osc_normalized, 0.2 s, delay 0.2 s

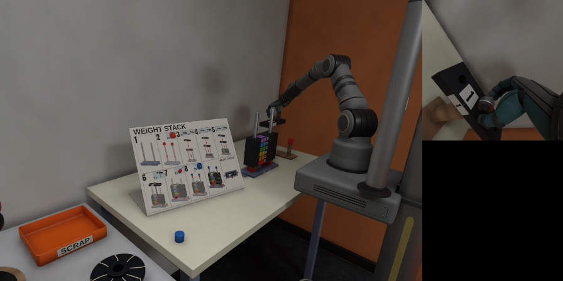R 561 -325 203, 9 -26 -96, 100 0 10, 41, tips 13 13 105, 18 66 105, 4 67 105. Base. Camera -185 1040 515, 63 -72 -30, -74 -67 5

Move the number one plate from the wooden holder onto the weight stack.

[0.000, 0.000, 0.000, 0.000, 0.000, 0.000, 0.19, 0.002, 0.030, 0.002, 0.000, -0.023, 0.004, 0.000, -0.020, 0.003, 0.000, 0.000, 0.000]
